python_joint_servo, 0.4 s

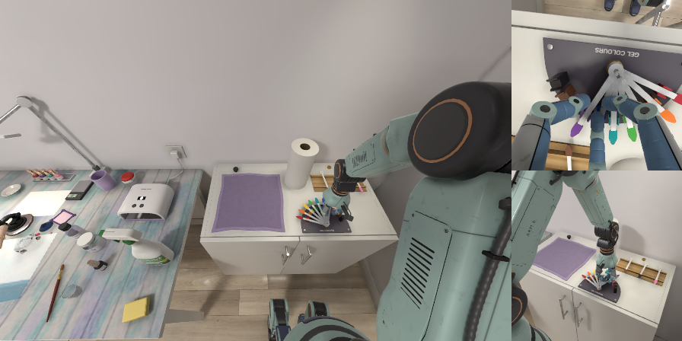R joints 7 26 117 -6 29 -72, 403 -71 46, -2 -7 -100, 33 94 -7, 17, tips 0 -18 147, 13 9 147, -13 8 146. Torso joints 253. Base. Camera 51 215 697, 65 4 -76, 6 -100 0
arm.servo_j([0.123, 0.451, 2.037, -0.107, 0.514, -1.258])
arm.gripper.move(0.017)
arm.move_thumb(0.000, -0.018, 0.147)
arm.move_index(0.013, 0.009, 0.147)
arm.move_middle(-0.013, 0.008, 0.146)
torso.move(0.253)
base.move(0.000, 0.000, 0.000)

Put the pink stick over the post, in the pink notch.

arm.servo_j([0.149, 0.437, 1.970, -0.083, 0.601, -1.200])
arm.move_thumb(0.000, -0.017, 0.147)
arm.move_index(0.014, 0.008, 0.147)
arm.move_middle(-0.013, 0.009, 0.146)
